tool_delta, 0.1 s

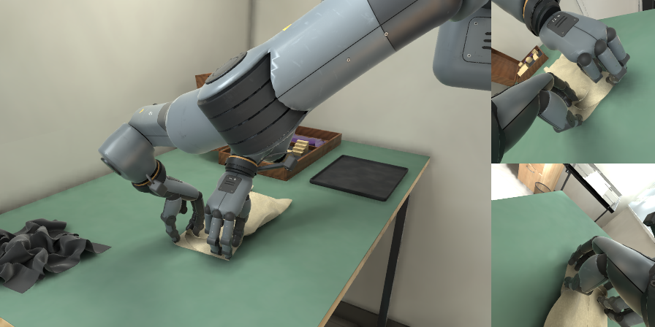R -13 428 712, -1 100 -1, -46 -1 -89, 24, tips 17 29 123, 26 71 125, 6 68 124, -13 41 63. L -108 428 755, 3 100 2, -69 3 -72, 26, tips 18 -27 123, 26 -70 124, 6 -69 124, -13 -41 62. Base. Camera 1224, 1 34 94, 100 -4 0

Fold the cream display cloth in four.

R500498502500500500485t502512496i499490499m500492498r500500499 L500500502500500500484t500486496i499509499m500508497r500500501 B500500500
